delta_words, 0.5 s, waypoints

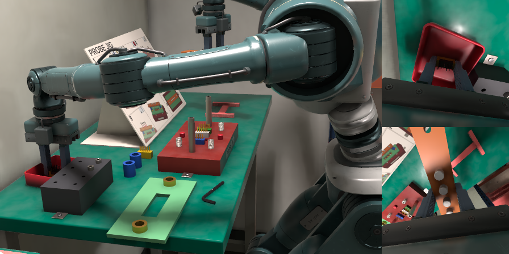R 63 257 1410, 0 100 0, 68 0 73, 40. L -322 432 985, 0 100 -1, 97 0 -24, 35. Base. Camera 456, -1 32 95, 100 3 0

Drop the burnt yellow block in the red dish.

R up 1 tipaway 0 close 10 L right 1 down 1 tipaway 0 open 11 B500500500
